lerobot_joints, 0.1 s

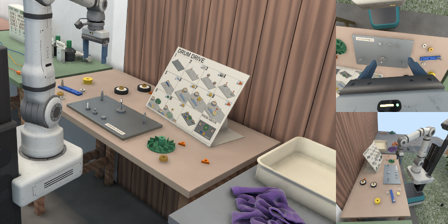R joints -15 -6 114 0 72 14, 407 93 249, 0 0 -100, -1 100 0, 89. Torso joints 393. Camera -731 -1004 706, 78 49 -39, 56 -82 11
{"j1.pos": -15.2, "j2.pos": -6.0, "j3.pos": 114.1, "j4.pos": -0.1, "j5.pos": 72.0, "j6.pos": 14.5, "grip.pos": 81, "t1.pos": 392.8}

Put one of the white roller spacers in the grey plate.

{"j1.pos": -21.5, "j2.pos": -2.3, "j3.pos": 115.9, "j4.pos": -0.1, "j5.pos": 66.5, "j6.pos": 19.8, "grip.pos": 45, "t1.pos": 392.8}
